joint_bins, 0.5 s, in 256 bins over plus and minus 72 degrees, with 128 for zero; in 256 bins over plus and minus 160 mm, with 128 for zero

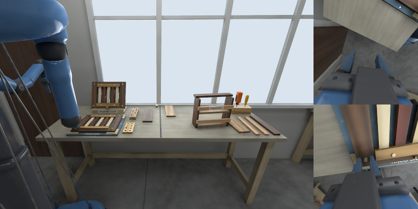R joints -19 -2 100 0 -98 32, 407 -106 52, 0 0 -100, -23 -97 0, 24. L joints -10 46 71 0 -113 -80, 671 113 291, 6 -1 -100, -100 -1 -6, 63. Torso joints 806. Base. Camera -696 -516 648, 90 -21 -38, -23 -97 0

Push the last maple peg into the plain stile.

151 120 144 128 119 105 66 128 128 128 128 128 128 170 128 128 128 128
